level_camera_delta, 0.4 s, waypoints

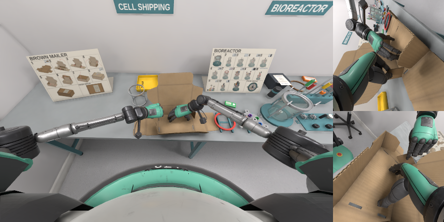R 83 624 358, -2 100 9, -100 -1 -6, 96, tips 16 -11 122, 21 106 124, 3 110 124, -13 107 122, -28 104 102. L -49 570 374, 5 81 58, -99 11 -8, 0, tips 13 -40 124, 17 -51 125, 6 -45 63, -10 -42 56, -22 -41 51. Base. Head 0 54. Camera 638, 0 82 57, 100 0 0

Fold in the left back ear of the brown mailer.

R504511499499501497493t501503501m500489502r500499500l501500500 L499513494501499502501t507468483i507532480m500500500r500500500l500499500 B500500500
